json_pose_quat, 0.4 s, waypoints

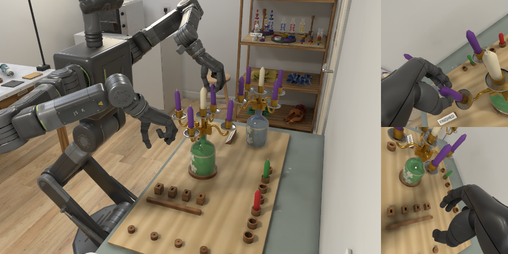R 400 -282 1055, -1 0 -100, 65 76 0, 46, tips 15 16 124, 24 77 126, 6 77 126, -10 41 66, -21 39 60. L 457 89 1093, 7 -3 -100, -100 0 -7, 13, tips 15 -31 124, 24 -57 125, 6 -59 125, -10 -42 56, -22 -41 51. Base. Camera 805 -1046 1571, -32 82 -48, 93 36 -2
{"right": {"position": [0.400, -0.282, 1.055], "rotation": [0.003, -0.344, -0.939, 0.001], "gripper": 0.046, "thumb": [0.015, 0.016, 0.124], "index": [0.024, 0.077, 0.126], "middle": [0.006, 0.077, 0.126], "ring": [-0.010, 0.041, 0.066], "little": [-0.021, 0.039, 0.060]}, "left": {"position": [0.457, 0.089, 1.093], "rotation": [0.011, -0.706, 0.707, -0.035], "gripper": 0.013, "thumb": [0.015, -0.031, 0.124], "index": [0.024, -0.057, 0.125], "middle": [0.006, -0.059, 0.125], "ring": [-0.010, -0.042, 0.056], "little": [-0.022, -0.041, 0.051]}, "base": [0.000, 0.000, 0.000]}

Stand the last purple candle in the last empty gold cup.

{"right": {"gripper": 0.045, "index": [0.024, 0.077, 0.125], "middle": [0.006, 0.076, 0.126]}, "left": {"position": [0.457, 0.088, 1.088], "gripper": 0.000, "thumb": [0.016, -0.037, 0.122], "index": [0.023, -0.053, 0.123], "middle": [0.006, -0.057, 0.124], "little": [-0.021, -0.041, 0.052]}}
